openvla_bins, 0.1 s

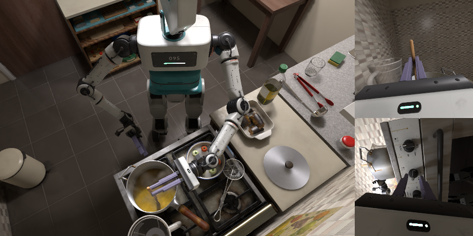R -190 198 1244, 50 75 -42, 26 33 91, 40. L -90 272 820, -87 35 -36, -48 -76 43, 11. Base. Camera 1978, -1 -48 -88

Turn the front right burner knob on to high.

128 128 128 128 128 128 79 133 118 133 128 128 129 1 128 128 128
